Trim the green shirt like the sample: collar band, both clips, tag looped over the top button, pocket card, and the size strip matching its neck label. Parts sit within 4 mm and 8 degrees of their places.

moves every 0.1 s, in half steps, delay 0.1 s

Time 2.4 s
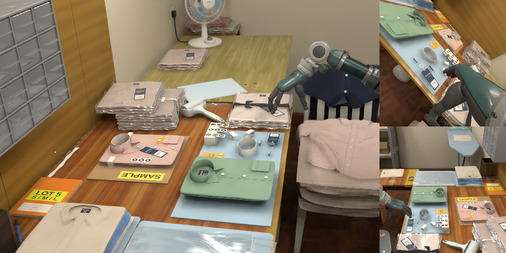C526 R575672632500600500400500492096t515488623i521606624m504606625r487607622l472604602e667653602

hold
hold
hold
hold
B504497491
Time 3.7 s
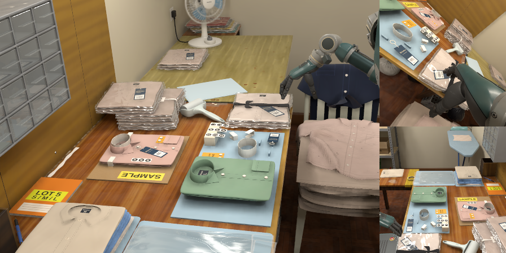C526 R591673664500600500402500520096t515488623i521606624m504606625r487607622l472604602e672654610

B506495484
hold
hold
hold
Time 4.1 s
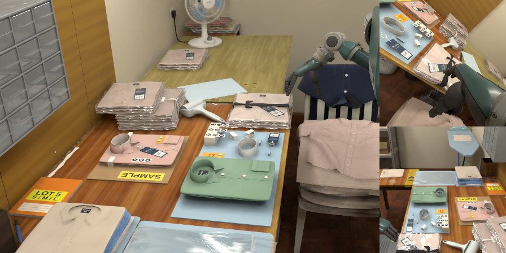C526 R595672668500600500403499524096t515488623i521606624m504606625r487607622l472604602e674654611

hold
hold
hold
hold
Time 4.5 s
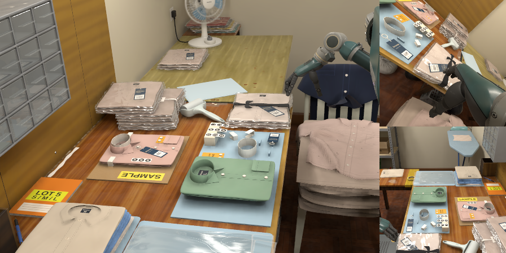C526 R595673668500600500403500524096t515488623i521606624m504606625r487607622l472604602e674654611

hold
Ri499500500m500496500
Ri497500500m500476497r500484501l500495502
Ri496500500m501449480r500456492l502471507
Ri495500500m502444456r502437465l506442492
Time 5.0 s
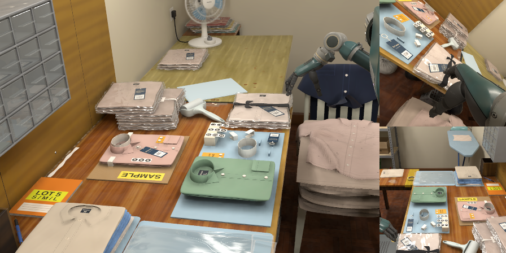C526 R595672668500600500403500524096t515488623i519606624m504592624r487598623l472601604e674654611

Rm502464456r503451448l507440464
Rm501486472r503476456l505465455
Rm501497491r501496478l501492466
Rm500499495l500501488
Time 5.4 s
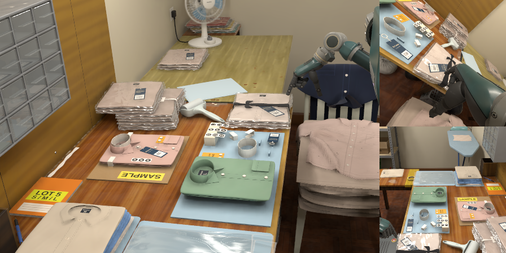C526 R595672668500600500403500524072t515488623i515605624m506544579r490540572l479538569e674654611

Rr500501496l501500495
Rl501500496
Rr500500498l500500498
Rm500500499r500500499l500500499
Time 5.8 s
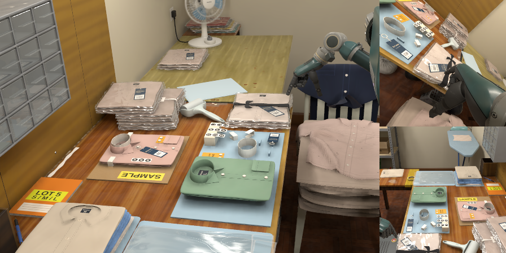C526 R595672668500600500403500524072t515488623i515605624m506544575r490540567l479539560e674654611

hold
R493496496500498500500
R472486489501490502500
R442472476502478506500e485486539
R415460460504466507500e478476559
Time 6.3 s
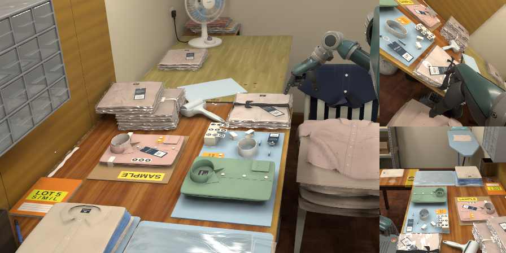C526 R591671666498600500402498519072t515488623i515605624m506544574r490540566l479539560e673653613

R400450443504456507500e470468574
R398446425502450508500e463458582
R407448415501448504500e460448583
R427454410502450499500e459440579
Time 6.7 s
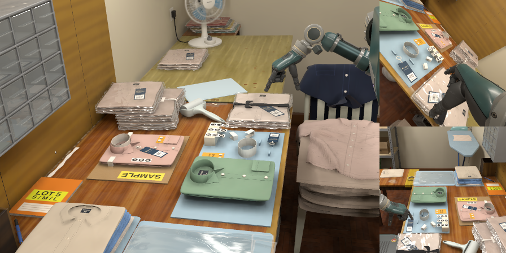C526 R570660654493600501401494486072t515488623i515605624m506544574r490540566l479539560e667647628

R448464412501454496500e462438570
R467474422498460494500e468442558
R481482437498468494500e472450544
R492488454498478494500e483462531
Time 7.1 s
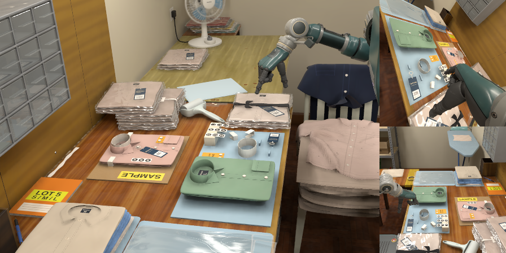C526 R560654637497600501411498455072t515488623i515605624m506544574r490540566l479539560e659633643

R499494473499488496500e492478517
hold
R501498496500498500500
hold
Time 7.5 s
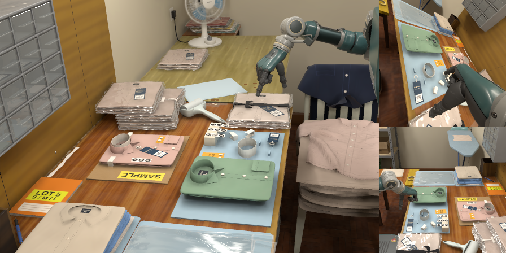C526 R559653633500600500414500448072t515488623i515605624m506544574r490540566l479539560e656627648

hold
hold
hold
R503498495
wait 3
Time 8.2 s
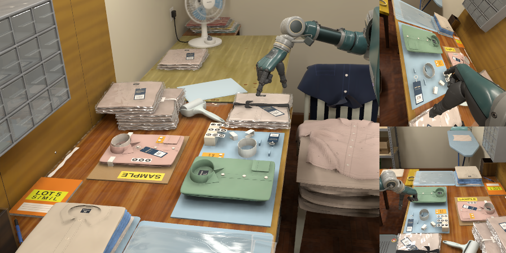C526 R559652632500600500415500448072t515488623i515605624m506544574r490540566l479539560e656627648

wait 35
R490516484500512500500t500501500i500495501
R475534469500526500500t500506502i500490502
R461554454500540500500i500493502
R450568445500550500500t500514503i500483502m500500499r500500499l500500498e472548478
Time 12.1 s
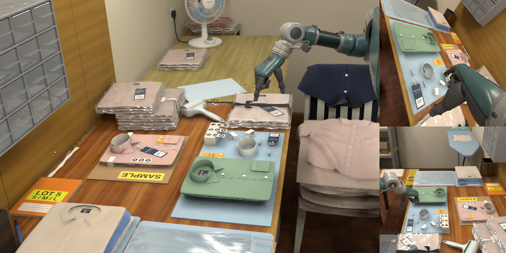C526 R556658628500600500409500459066t515491624i515598625m506544574r490540566l479539560e655629648

R443576438502556501500t500503500i500498500m500499500l500500499e456578458
R440578435502558501500t500502499i500501499e446600436
R442578437501556502500t499500500i500501500e444602420
R448574443501550502500t500520502i501481501m500500498r500500498l500500499e450592412
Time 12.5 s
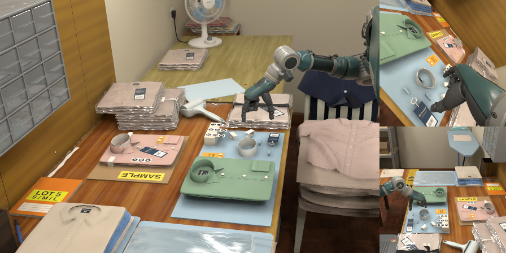C526 R543674616501600500400501499057t515497625i515594626m506543574r490540565l479539559e646643640

R462558456501538502500t500501500i500502500m500501500r500500501l500500501e464566427
R477542469501526502500
R490522484
R498508494502504499500
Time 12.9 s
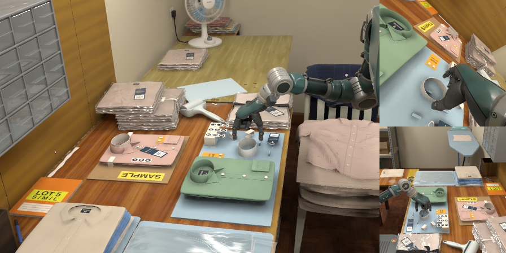C526 R536686608500600500403500524053t515501625i515594626m506544574r490540566l479539560e637658625

hold
hold
R501512498
R501524498
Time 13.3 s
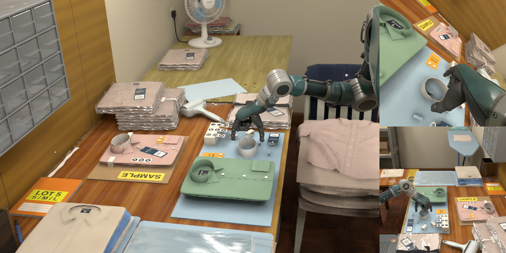C526 R535686608500600500403500524057t515498625i515596626m506544574r490540566l479539560e637659623

R501524498
R501516498
R501508498502500501500
hold
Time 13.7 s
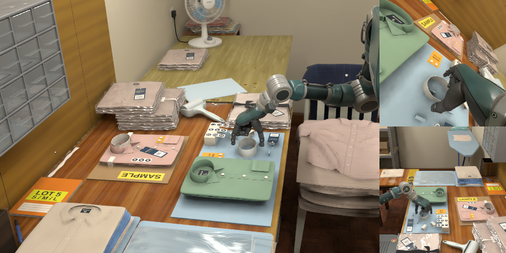C526 R535691608500600501403500524057t515498625i515596626m506544574r490540566l479539560e638660622

hold
Rt500501500i500498500
Rt500504500i500496500
hold
Rt500503500i500497500
Rt500503500i500497500
Rt500503500i500497500
Rt500503500i500497500
Rt500503500i500497500
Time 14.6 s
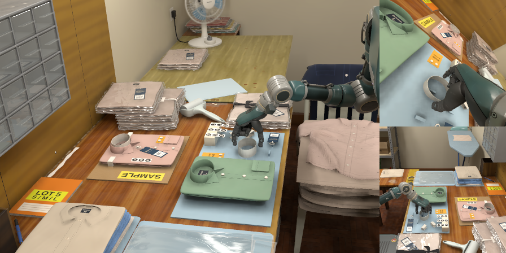C526 R535691608500600501403499524048t515504625i515589626m506544574r490540566l479539560e638660622

Rt500503500i500497500
Rt500503500i500497500
Rt500503500i500497500
Rt500503500i500496500
Rt500503500
Ri500496500
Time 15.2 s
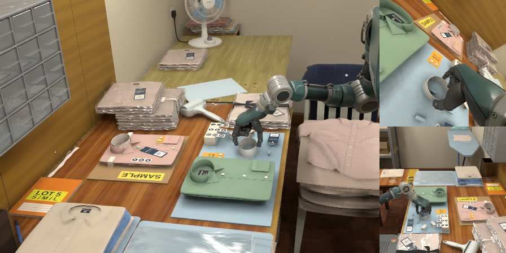C526 R535691608500600501403499524040t515509625i515584626m506544574r490540566l479539560e638660622

Ri500498500r500500499l500500499
Rt500503500i500496500m500500497r500500497l500500497
Rt500504500l501500497
Ri500496500m500500497r500500497
Rt500505500i500496500m500500497r500500497l501501498
Rm500500497
Ri500495500m500500497r500501498l500501498
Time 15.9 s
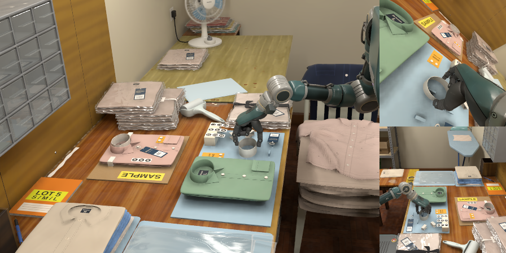C526 R535691608500600501403499524039t515509625i515583626m506544570r490540563l479539557e638660622

R499496498
R493474487
R483452473
R461440444t501505500r499501499l500500499
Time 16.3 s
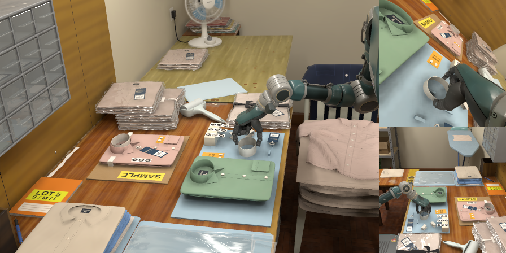C526 R535689608500600501403499524038t515510625i515582626m506544568r491541561l479540555e637660622

R441440418
R427446403
R424458398
R423468396
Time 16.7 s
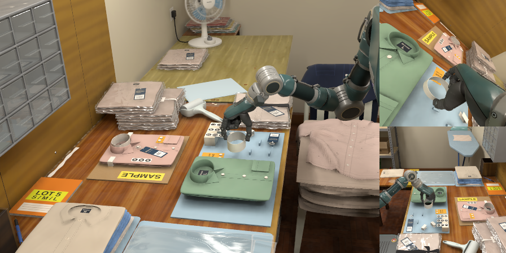C526 R523677593500600501403499524037t515510625i515582626m506544568r490541560l479540554e617663614

R423474394e398488436
R423482394e399468462
R429492401e402450488
R445504425e427456496
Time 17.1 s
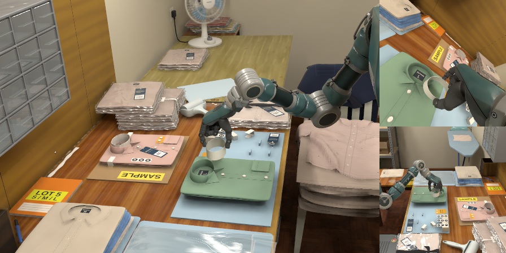C526 R505672571500600502403500524037t515511625i515582626m506544568r490542560l479540554e594660602

R465514451499500502500e460476490
R485512473
Rt499504499i501495499
hold
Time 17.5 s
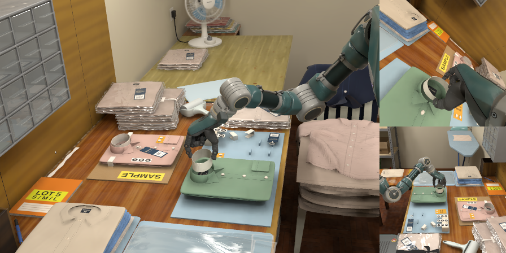C526 R496673559499600501403499524037t515511625i515582626m506544568r490542560l479540554e583654600

hold
hold
Rt500506500i500496500
R500504500
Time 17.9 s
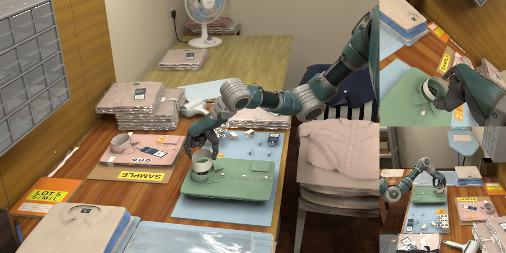C526 R496673559499600501403499524037t514511624i515581625m506544568r490542560l479540554e583654600

R501514502500504500500
R501520502
R501518498
R501516498
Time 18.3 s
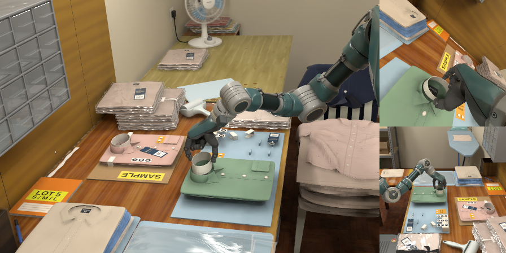C526 R496677560499600501403499526036t514512624i515581625m506544568r490542560l479540554e584655600

R501520498
R502520499t501504500i500495500
R501514498
R501506498t500502500i500497500
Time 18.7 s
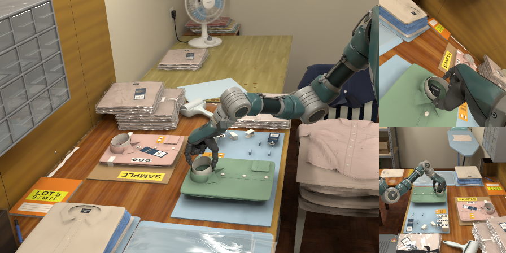C526 R496681560499600501403499526036t515512624i515581625m506544568r490542560l479540554e586656599

Rt499500500i500501500
Rt499499500
Rt500499500i500502500
Rt500498500i500502500
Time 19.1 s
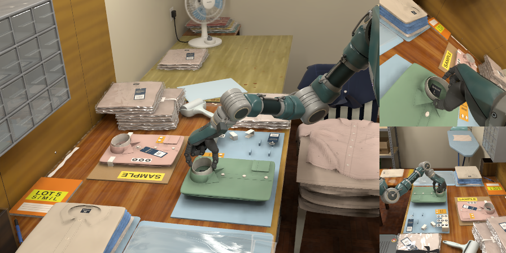C526 R496681560499600501403499526038t514510624i515583625m506544568r490542560l479540554e586656599

Rt500497500i500503500
Rt500493500i500507500m500500503r500500502l500500502
Rm500500504r500498503l500498503
Rt501496500m500500505r500499505
Rm500500504r500499503l501499503
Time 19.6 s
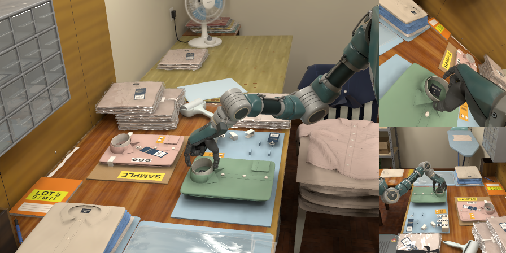C526 R496681560499600501403499526047t514504624i515589625m506544570r490541562l478540556e586656599

Rr500500502
Rr500500502
Rl500500501
Rl500500501
hold
R502490499
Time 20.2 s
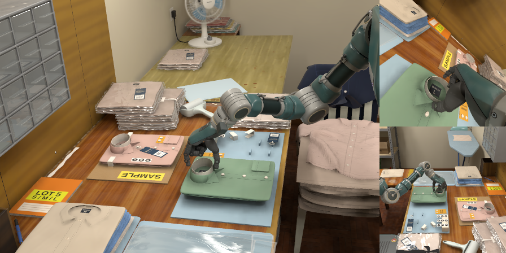C526 R496681560499600501403499526049t515503624i515591625m506544574r490540566l478539559e586656599

R502474499
R510466514500504500500t500506500i500494500
R525470539500508500500t500511500i500489500
R542484567500512500500t500512500i500488500
